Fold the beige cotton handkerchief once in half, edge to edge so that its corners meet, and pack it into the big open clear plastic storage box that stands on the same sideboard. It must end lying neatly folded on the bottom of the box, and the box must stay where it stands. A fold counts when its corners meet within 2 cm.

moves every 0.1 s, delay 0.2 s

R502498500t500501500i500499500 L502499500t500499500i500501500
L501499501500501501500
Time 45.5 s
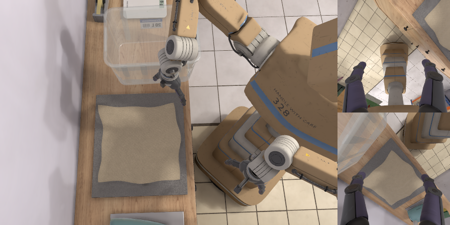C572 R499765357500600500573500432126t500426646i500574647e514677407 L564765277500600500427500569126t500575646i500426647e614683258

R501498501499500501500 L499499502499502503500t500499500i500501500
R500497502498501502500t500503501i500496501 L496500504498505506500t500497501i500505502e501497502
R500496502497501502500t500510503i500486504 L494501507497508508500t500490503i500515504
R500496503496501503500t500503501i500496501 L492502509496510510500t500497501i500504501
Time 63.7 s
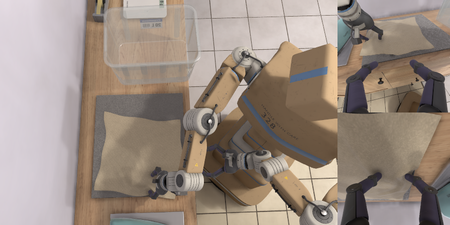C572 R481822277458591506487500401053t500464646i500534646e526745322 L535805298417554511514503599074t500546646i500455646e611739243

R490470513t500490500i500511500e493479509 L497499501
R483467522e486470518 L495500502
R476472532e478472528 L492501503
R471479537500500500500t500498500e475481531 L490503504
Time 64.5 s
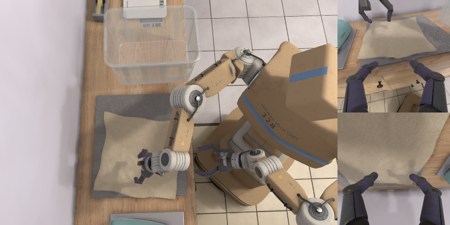C572 R464805295458591505487500401074t500455646i500545646e511728341 L528807299417554511514503599074t500546646i500455646e608742246

R465495530500500495500 L477507506502499501500
R470496525500500495500 L478506504502499501500
R480498516499500496500 L485504503501499501500
R490498509 L492501502
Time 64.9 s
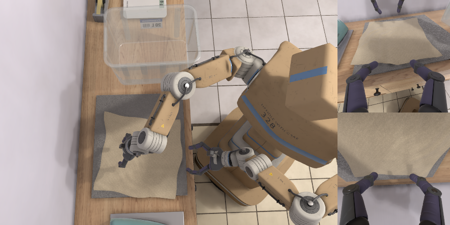C572 R447803310464593505487501401074t500455646i500545646e507730348 L517811302416554511513501599074t500546646i500455646e605747251

R498498504 L498500501
R501498502
L501498500
hold
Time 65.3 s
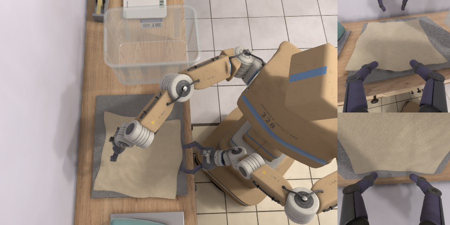C572 R444803312466594504487500401074t500455646i500545646e506731347 L515811302416553510513501599074t500546646i500455646e604748253

Le501507498
Le503518493
L502499500e505526490
Le505526492
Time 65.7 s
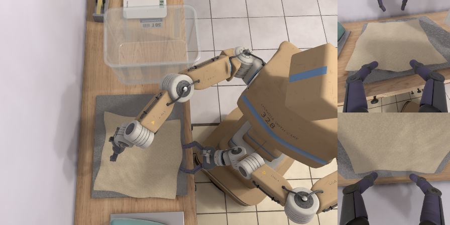C572 R443803312466594504487500401074t500455646i500545646e506731347 L514811302416553510513501599074t500546646i500455646e604751252

R502498501500500501500 L501499500500499501500
R501499502501499504500 L500499501
R498500502501499508500 L498499502501499502500
R496501501501498511500 L497499503501499502500
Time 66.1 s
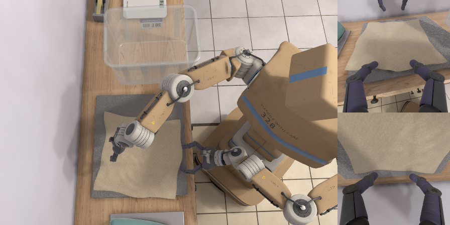C572 R443803312465593505487500401074t500455646i500545646e506731348 L514812302416553510512501599074t500546646i500455646e606758250

R493503500501498513500 L496500503501499503500
R492505499501497515500 L495501503500499503500
R491511499502497517500e494513504 L493504503500498503500
R490517499502497517500e493522502 L493507503501498503500
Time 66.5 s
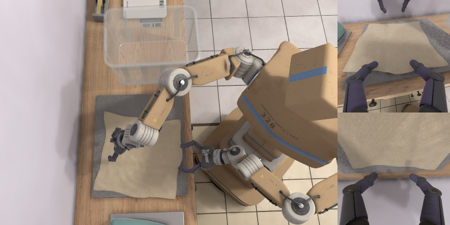C572 R440804312449586505490500400074t500455646i500545646e504730353 L512812303414550509510500599074t500546646i500455646e605759252

R490526500501498513500e493529501 L493512503501499503500
R491532500500498508500e493533499 L494517502
R494528501500499505500e496528497 L497516502e500517507
R498521501 L499513501e502518504
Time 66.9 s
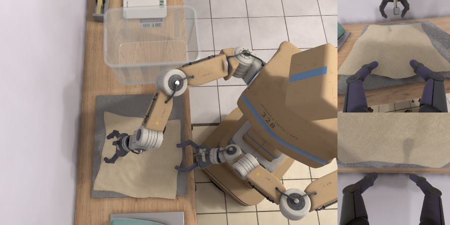C572 R434814312433574505494501400074t500455646i500545646e501741354 L508817304412547508508500600074t500546646i500455646e603763256

R501509500 L501507499e502510501
Le501503500
hold
L502498501
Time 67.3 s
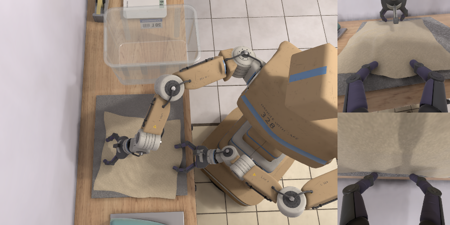C572 R433822312430572504494500400074t500455646i500545646e500745353 L507822304412547508508500600074t500546646i500455646e604768256

hold
R502499501 L501500500
R502501501 L501501500
R502502500 L501502500
R502501500 L501503500
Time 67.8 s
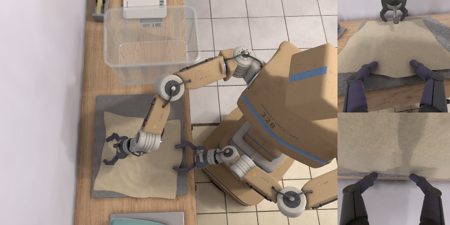C572 R433822312430572504494500400074t500455646i500545646e500746353 L507822305412547508508500600074t500546646i500455646e604768257

R502502500 L501503500
L501504500
R502502501i500500501 L500505500
hold
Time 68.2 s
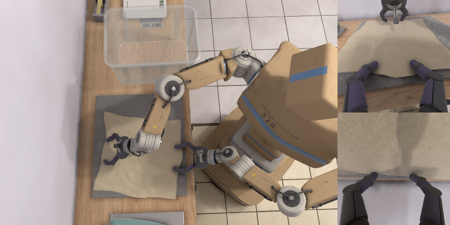C572 R433823312430571504494500400074t500454646i500545646e500746353 L507823305412546507508500600074t500545646i500455646e604769257

hold
Rt500501500 Li500500501
L501504500500500499500
R502501501500500499500
L501503500i500500501
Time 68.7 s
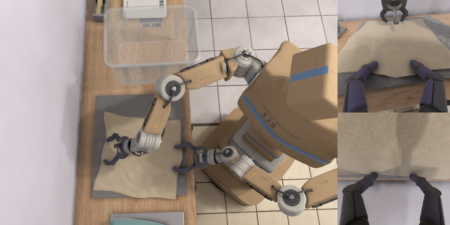C572 R433823312430571503494499400074t500455646i500545647e500746353 L507823305411546507508500600074t500546646i500455646e604769258

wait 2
Rt500502500i500498500 Lt500498500i500502500
Rt500510500i500486499 Lt500491499i500514499
Rt500519498i500473496 L501503500500500500500t500481498i500528496
Rt500531493i500457487 Lt500469493i500544487
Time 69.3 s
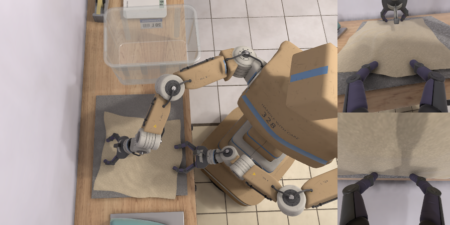C572 R433823312430572503494499400070t500456646i500543647e500746354 L507823304412546507508500600071t500544646i500457646e604769258

Rt500533491i500460485 Lt500468491i500542484
Rt500521495i500479493 L502502499499500499500t500478494i500523492
R502499500500500500500t500506501i500498504 L502501499t500492500i500502503
R502499500t500499504i500507507 L502502499t500500503i500493507
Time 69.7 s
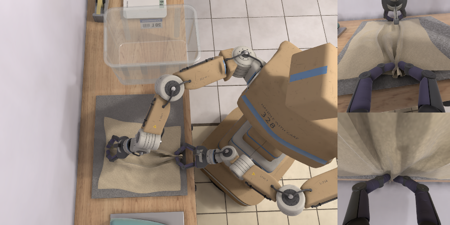C572 R433823312431572504494500400000t500488641i500504637e500747353 L507824305412546507508500600000t500514640i500497636e604769258

Rt500495504i500513507 Lt500505504i500486508
R501502500t500495504i500512506 L501504499t500506504i500487507
Rt500487503i500515503 Lt500505503i500492504
Rt500471502i500527502
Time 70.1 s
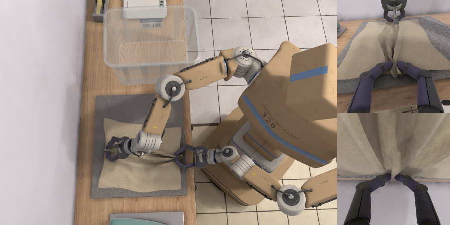C572 R433823312430572504494500400010t500487644i500513644e500747353 L507823305411546507508500600011t500515643i500487644e604769258

R501499501500500500500t500467501i500530501 L500499500500500500500t500503502
Rt500471500i500527500
Rt500483499i500520499
Rt500496500i500514500 L502500501
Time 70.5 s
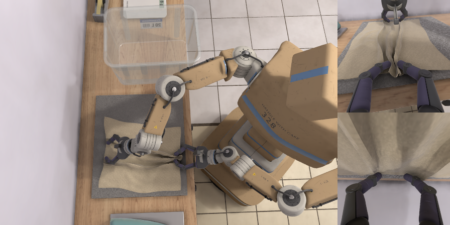C572 R433823312430572504494499400071t500452645i500540645e500746353 L507823304411546507508500600016t500517645i500485646e604769257

Rt500508501
Rt500506501i500503501
Rt500519499i500474498
R501500500t500530495i500453489
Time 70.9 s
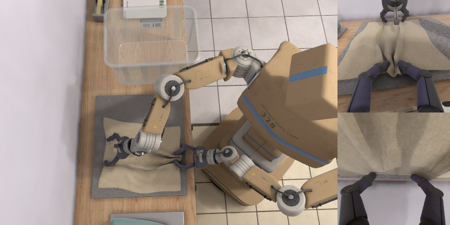C572 R433823312430572504494500400079t500454646i500549646e500746353 L507823305411545507508500600016t500517645i500484646e604769257

Rt500535491i500446481
Rt500497502i500508503 Li500499500
Rt500479505i500530509
Rt500475506i500535510
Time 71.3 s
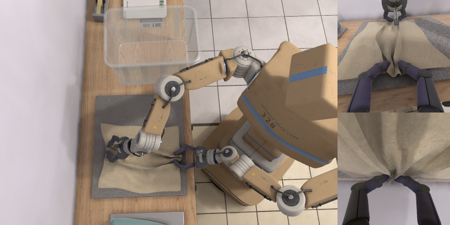C572 R433823312430572504494500400006t500483641i500505637e500747353 L507823305411545507508500600016t500517645i500484646e604769257

Rt500482502i500516502
Rt500488501i500507501
Ri500504500
hold
